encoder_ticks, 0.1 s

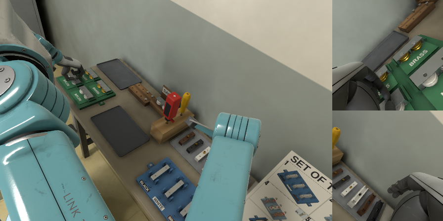R joints 118 101 -113 124 69 -58 29, 405 -441 264, 0 0 -100, 100 0 0, 96, tips 15 -12 123, 21 106 124, 4 106 125. L joints 14 74 -61 128 -2 -51 84, 327 308 37, 1 -1 -100, -100 0 -1, 1, tips 18 -34 106, 19 -55 108, 6 -43 71. Torso joints 337. Base. Camera 42 -502 706, 56 44 -71, 73 -66 17
3395,3192,757,3454,2834,1393,2373,96,15,-12,123,21,106,124,4,106,125,2208,2892,1350,3502,2028,1464,3003,1,18,-34,106,19,-55,108,6,-43,71,337,0,0,2048

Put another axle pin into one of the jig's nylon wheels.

3395,3192,758,3455,2834,1392,2373,96,15,-12,123,21,106,124,4,106,125,2213,2890,1349,3504,2038,1456,2993,0,18,-34,106,19,-55,108,6,-43,71,337,0,0,2048
